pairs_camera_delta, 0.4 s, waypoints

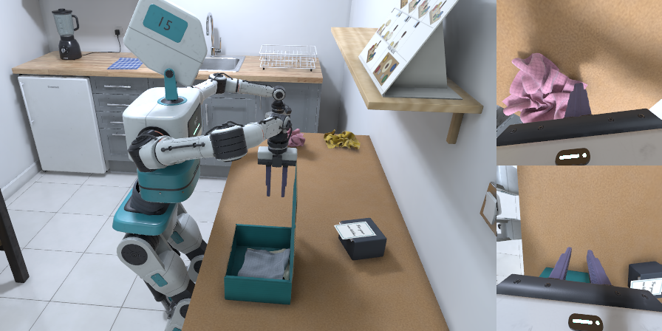R 97 94 1408, -1 89 46, 100 5 -8, 39. L 147 -122 2060, -1 88 47, -77 29 -56, 0. Base. Camera 1673, 0 -88 -47

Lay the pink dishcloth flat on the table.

L: position x=-1 y=+9 z=-2 rotation rx=+0.0 ry=+0.0 rz=-0.1 grip=+1 | base forward=+0 left=+0 turn_left=+0.0
